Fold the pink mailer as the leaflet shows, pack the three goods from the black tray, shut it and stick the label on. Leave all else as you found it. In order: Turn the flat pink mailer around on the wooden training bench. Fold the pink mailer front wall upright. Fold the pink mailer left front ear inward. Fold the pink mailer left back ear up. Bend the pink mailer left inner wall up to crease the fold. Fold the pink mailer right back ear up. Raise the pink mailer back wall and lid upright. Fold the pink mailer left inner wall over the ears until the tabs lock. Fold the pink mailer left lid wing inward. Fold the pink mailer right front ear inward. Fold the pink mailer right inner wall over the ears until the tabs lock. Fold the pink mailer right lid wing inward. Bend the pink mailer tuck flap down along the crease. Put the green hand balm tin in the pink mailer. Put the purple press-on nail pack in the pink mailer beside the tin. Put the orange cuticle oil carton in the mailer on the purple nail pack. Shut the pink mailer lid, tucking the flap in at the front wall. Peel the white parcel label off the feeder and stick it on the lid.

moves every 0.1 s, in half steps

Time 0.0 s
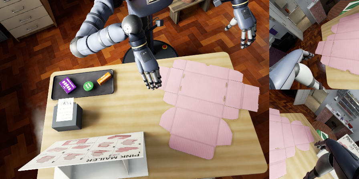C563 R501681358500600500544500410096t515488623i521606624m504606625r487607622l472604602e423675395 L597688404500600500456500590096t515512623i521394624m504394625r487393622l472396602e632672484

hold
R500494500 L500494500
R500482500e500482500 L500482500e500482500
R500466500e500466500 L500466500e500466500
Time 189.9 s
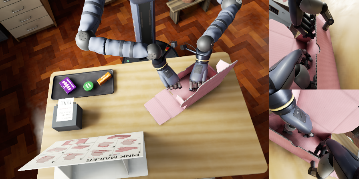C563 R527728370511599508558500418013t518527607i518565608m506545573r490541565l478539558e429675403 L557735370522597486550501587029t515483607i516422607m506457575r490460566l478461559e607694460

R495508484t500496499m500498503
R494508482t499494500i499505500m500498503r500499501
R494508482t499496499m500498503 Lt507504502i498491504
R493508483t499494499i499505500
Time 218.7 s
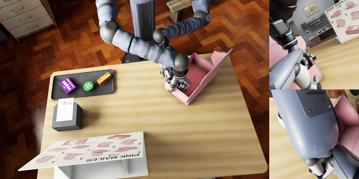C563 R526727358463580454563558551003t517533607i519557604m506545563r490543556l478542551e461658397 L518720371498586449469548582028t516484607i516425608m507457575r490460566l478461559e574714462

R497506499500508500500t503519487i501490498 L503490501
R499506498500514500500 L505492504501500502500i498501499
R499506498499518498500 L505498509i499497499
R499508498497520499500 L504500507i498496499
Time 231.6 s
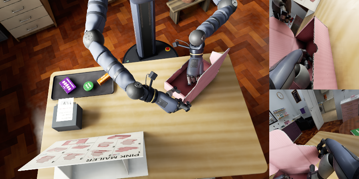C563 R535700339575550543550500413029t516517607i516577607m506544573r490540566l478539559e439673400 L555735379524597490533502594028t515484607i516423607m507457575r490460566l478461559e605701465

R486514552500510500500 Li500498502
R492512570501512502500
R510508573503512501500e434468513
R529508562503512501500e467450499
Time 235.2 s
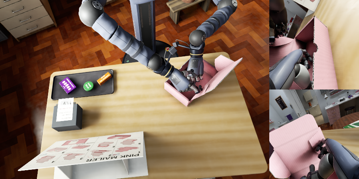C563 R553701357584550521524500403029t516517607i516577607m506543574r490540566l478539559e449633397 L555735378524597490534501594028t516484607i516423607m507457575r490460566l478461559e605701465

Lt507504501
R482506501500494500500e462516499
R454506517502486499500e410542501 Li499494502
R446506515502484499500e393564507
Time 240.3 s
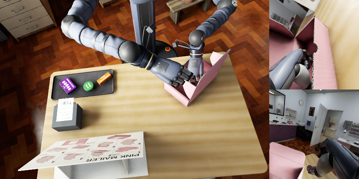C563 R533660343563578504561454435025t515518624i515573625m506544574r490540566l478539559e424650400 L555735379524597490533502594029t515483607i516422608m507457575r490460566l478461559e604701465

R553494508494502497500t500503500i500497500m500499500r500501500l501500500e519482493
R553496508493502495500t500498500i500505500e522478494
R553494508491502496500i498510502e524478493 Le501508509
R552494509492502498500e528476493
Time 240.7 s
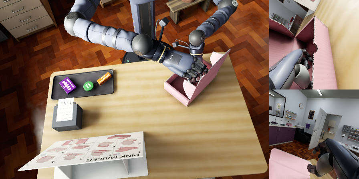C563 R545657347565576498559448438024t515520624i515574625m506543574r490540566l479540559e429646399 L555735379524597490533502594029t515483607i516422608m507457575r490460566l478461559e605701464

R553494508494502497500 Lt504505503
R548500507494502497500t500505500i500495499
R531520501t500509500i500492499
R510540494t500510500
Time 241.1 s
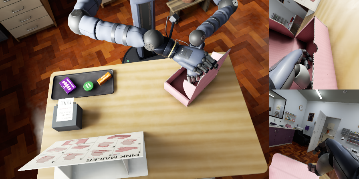C563 R553659350566575494557445439016t515525624i515569625m506543574r490540566l479540559e434643397 L555735379524597490533502594029t515483607i516422608m507457575r490460566l478461559e605700464

R500552493t500504500i500496500
R498552492t500503500i500496500 Li500495502
R500552493t500502500i500496500e496520500
R502548492t500503499i501497499e497518499
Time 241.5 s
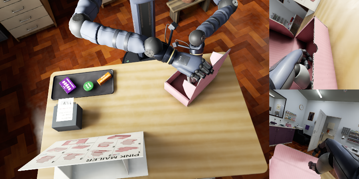C563 R552668350566575494557445439009t515529624i515565625m506543574r490540566l479540559e433647397 L554735378524597490533502594029t515484607i516422608m507457575r490460566l478461559e605700464

R501532490t501514496i502487496m500500498r500500498l500500499e497512499 Li500496502
R501516490t499503500i500497500m500501500r500500501l500500501e497504499
Rt499500501i499500501r500500501 Lt504505503
Rt499492502i499503502r500500501
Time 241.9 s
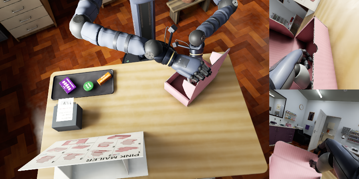C563 R552671350566575494557445439003t515534624i516561625m506544574r490540566l479540560e433649397 L554735378524597490533502594029t515484607i516422607m507457575r490460566l478461559e605700464

Rt500495501i500499501m500500501
Ri500497500
Ri500496500
Ri500496500
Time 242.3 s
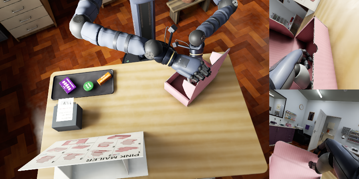C563 R552671350566575494557445439006t515530624i516558625m506544574r490540566l479540560e433649397 L554735378524597490533502594029t515484607i516422607m507457575r490460566l478461559e605700464

Ri500496500
Ri500495500
Rt501511497i502491496m500500499r500500499l500500499 Li500497503
Rt502523492i504480490m500500497r500500497l500500497
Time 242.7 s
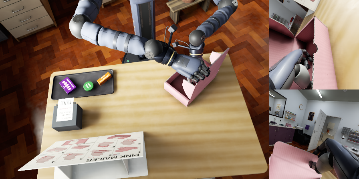C563 R552670350566575494557445439000t515534624i517552624m506544573r490540566l479540559e433649397 L554735378524597490533502594029t515484607i516422608m507457575r490460566l478461559e605700464

Rt504532486i506471483m500500497
Ri505476486m500500497r500500497
Rm500500497r500500497l501501498 Lt503504503i500497502
Ri505476486m500500497l501501498
Rm500500497r500500497l501501498
Rm500500497r500500497l500500498
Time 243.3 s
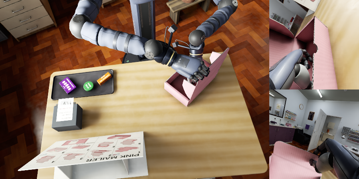C563 R552671350566575494557445439000t516537623i517550623m507544568r490540561l479541555e433649397 L554735378524597490533502594029t515484607i516422608m507457575r490460566l478461559e605700464

hold
R502506492498500497500m500500497r500501497l500500498
R496510500487500486500 Lt503503503
R489512509475500477500m500500497l500501498
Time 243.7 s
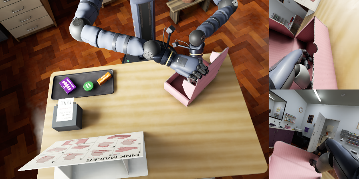C563 R551671351571570489553437443000t516537622i517551623m507544565r490541558l479541553e431653398 L554735378524597490533502594029t515484607i516422608m507457575r490460566l478461559e605700464

R486514513470500471500
R485516511469500470500t502526488m500501498r499501499
R489522509469500470500
R491526508468500468500
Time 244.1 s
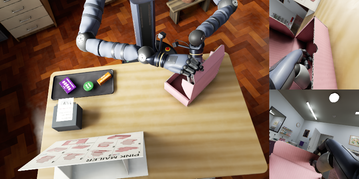C563 R548672355584549475537416461000t516537622i517551623m507545562r490542557l478541552e427681406 L554735379524597490533502595029t515483607i516422608m507457575r490460566l478461559e605700464

R494534501468500468500r500501499l500500499
R500544496469500470500
R506558490471500470500
R510568485474500471500t502523489i506473485
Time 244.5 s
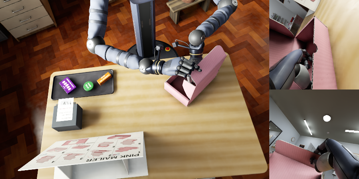C563 R547677356592521467516403483000t516542621i517553624m507545562r490543556l478541551e433700416 L554735379524597490533502595029t514483607i516422608m507457575r490460566l478461559e605700464

R512574481478502478500t501520491i506471483
R514572480485502486500
R512550484492500493500t502521490i506473484 Li500499501
R506528487499500498500t503523489i505475486
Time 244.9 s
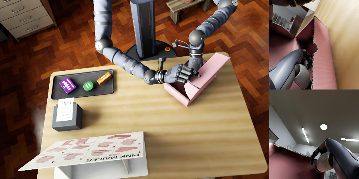C563 R548685354594507465505400494000t515539623i517551623m507545562r490543556l478541551e441706419 L554735379524597490533502595029t514483607i516422608m507457575r490460566l478461559e605700464

R505520488
Li500499502
hold
Lt503505504i500500502
hold
R506518490
Rt504524488
hold
Li500500502
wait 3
Li500500501
R506516490
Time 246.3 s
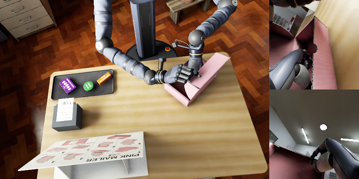C563 R548685354594507465505400494000t515539622i517551623m507545562r490543556l478541551e442706419 L554735378524597490533502595029t514484607i516422608m507457575r490460566l478461559e605700464

R498496497511502512500
R490474503523500524500
R490466506532500532500 Li500501501
R492466502535500533500t504520491i504480489
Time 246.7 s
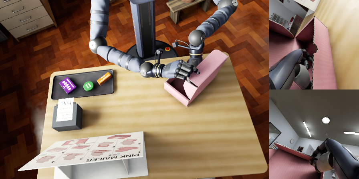C563 R546680356591525467519404480000t515538623i517550623m507545562r490543556l478541551e433702418 L554735378524597490533502595029t514484607i516422607m507457575r490460566l478461559e605700464

R497482499525500523500t501508497i501492496 Li501501501
R501498495t499499500i500501500
Rt499498500i500502500
Rt500497500i500503500
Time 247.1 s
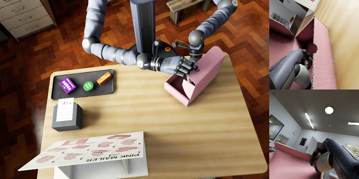C563 R545678357588537470528409470000t515537623i517552624m507545562r490543556l478541551e428697415 L554735378524597490533501595029t514484607i516422607m507457575r490460566l478461559e605700464

Rt500496500i500503500
Rt500489501i499514501m500500502r500498503l500499501 Lt504504503
Ri498517501m500499507r500498506l501498505
Ri498513501m500499505r500499505l500499504
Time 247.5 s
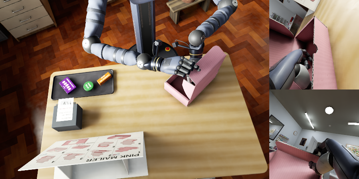C563 R545678357588537470528409470011t515528623i516564624m507545564r490541558l478540552e428697415 L554735378524597490533501595029t514484607i516422607m507457575r490460566l478461559e605700464

Ri499505501m500499508r500500503l501499503
Rt500498501m500500506r500500502l500500502 Lt504503503
Rm499500507r500500502
R501504495501500502500r500500502l500500502
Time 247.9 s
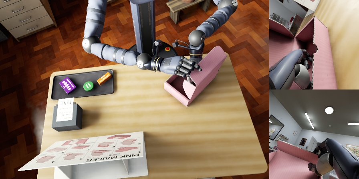C563 R545678357588537470528409470017t515524624i515569625m507544573r490541562l478540556e428697415 L554735378524597490533501594029t514484607i516422607m507457575r490460566l478461559e605700464

R486490508508500507500m499500504r500500502
R470476524515500514500m500500501r500500502l501500502
R462468534519500517500m500500499r500500502
R464470533519500517500l500500502
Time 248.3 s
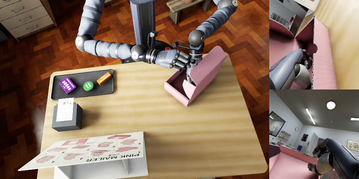C563 R539673364585546474535414462017t515524625i515569625m506543575r490541565l479539558e419691414 L554735378524597490533501594029t514484607i516422607m507457575r490460566l478461559e605700464

R478484518511500512500r500499501l500500501
R496498500 Li501502501
R505504493503498501500 Li501502502
R504506491
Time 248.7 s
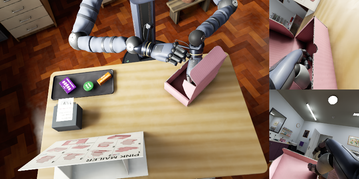C563 R536670367582552477539418458017t515524625i515569625m506544574r490540566l478539559e415686414 L554735378524597490533501594029t514484607i516422607m507457575r490460566l478461559e605700464

hold
hold
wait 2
R503504489 Lt504502503
hold
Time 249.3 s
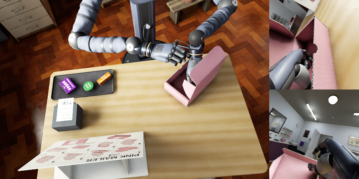C563 R536670367582552477539418458017t515524625i515569625m506544574r490540566l478539559e415686414 L554735378524597490533502594029t514484607i516422608m507457575r490460566l478461559e605700464

hold
hold
R465518488511500519500t500493500i499507500 L505502504
R427534482522500538500t500485500i499516500 L503458505
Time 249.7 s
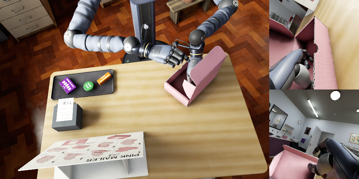C563 R531673365577561480547425454022t515521625i515572625m506544574r490540566l478539559e411681413 L555734379524597492533499594030t517485609i517423609m507457575r490460566l478461559e605700464

R406536481526502545500t500479500i500522500e420350502 L495416507t501502502i500501500
R401532488526504545500e439370515 L487392517t499494499i500504498m500500498r500500498l500500499
R404532491527502547500e459406517 L488394523499500503500t498498497i499499498m500500499r500501500l501500500
R410534488528502544500i500502500e473446518 L492408530501496506500r500500501e510466481
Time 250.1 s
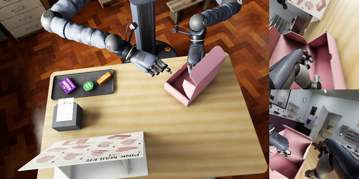C563 R509682363552585493566455440050t515503625i515592625m506544574r490540566l478539559e397654415 L552712383523597491532501595026t516482608i516425607m507457574r490460565l479461559e607694459

R412536491525502539500e475474521 L503432554504488519500r500500501e521482513
R408534498520506535500e471484526 L512454581505480532500
R407530510512512525500e461490537 L520470597506478538500
R405524516506518518500 L530472596507476540500
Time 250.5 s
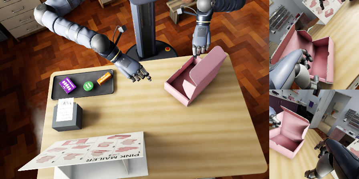C563 R488689363532595502569478431051t515502625i515592626m506544574r490540566l478539559e390649422 L555702400500600496518504598029t516484607i516423607m507457574r490460566l479461559e613694467

R403528517504520514500 L550486582509474543500
R402528515504518514500 L573498562508474546500
R404528514504518514500 L592504535507474544500
R405528516502520515500 L598504513506478538500
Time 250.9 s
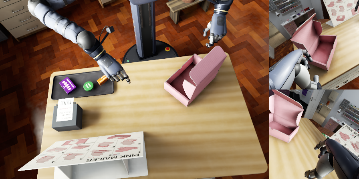C563 R466695366522598500560486421051t515502625i515592626m506544574r490540566l478539559e380650435 L570701411468595498497502600029t516484607i516423607m507457574r490460566l479461559e625695492

R403528517504520514500 L564502502503486521500
R402528515504518514500 L521500500
R400530512503518512500
R401530513503520512500 L497502499
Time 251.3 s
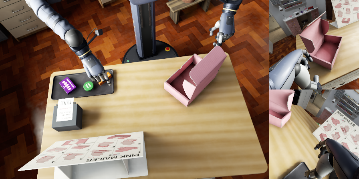C563 R443701370513599499548493413051t515502625i515592626m506544574r490540566l478539559e373649449 L575701411463593497493500600029t516484607i516423607m507457574r490460566l479461559e628693500

R405526516504520514500
R406526518504520514500
R402528515502520515500 L503502501501500502500
R409526514503518512500
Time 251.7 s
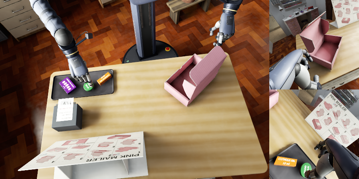C563 R422707373502600500535499406051t515502625i515592626m506544574r490540566l478539559e369648461 L575701412462593497493500600029t516484607i516423607m507457574r490460566l479461559e627693500

R445516509502510508500 L499500498
R482506501
hold
hold
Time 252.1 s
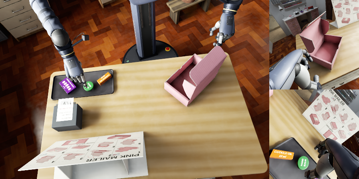C563 R417708374500600500532500405051t515502625i515592626m506544574r490540566l478539559e369648464 L575701411462593497493500600029t516484607i516423607m507457574r490460566l479461559e627693500

hold
hold
R499498503 L498500501
R499496505
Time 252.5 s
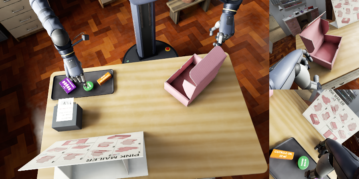C563 R417708374500600500532501405051t515502625i515592626m506544574r490540566l478539559e369648465 L575701411462593497493500600029t516484607i516423607m507457574r490460566l479461559e627693500

R498496508 L499502503
hold
R499498503 L500500500
hold
